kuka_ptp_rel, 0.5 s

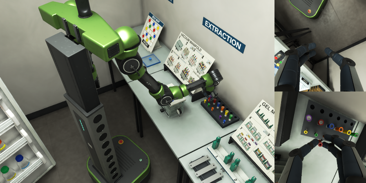R joints 26 24 78 29 -107 62, 593 -432 929, 18 -21 -96, 8 -97 23, 10, tips 0 -13 146, 12 19 146, -12 10 147. L joints 58 -16 128 -28 -95 -125, 203 482 946, 7 -12 -99, -50 86 -14, 22, tips 0 20 146, 12 -19 146, -12 -18 146. Torso joints 713. Base. Camera -482 -950 2148, 45 54 -71, 72 -69 -7

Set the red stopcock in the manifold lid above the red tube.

R: PTP_REL {A1 -9.37, A2 -9.06, A3 19.00, A4 -1.59, A5 4.81, A6 30.11}
R: GRIP(0.0)
L: PTP_REL {A1 -0.05, A2 0.02, A3 -0.04, A4 -0.03, A5 -0.02, A6 0.04}
L: GRIP(22.3)
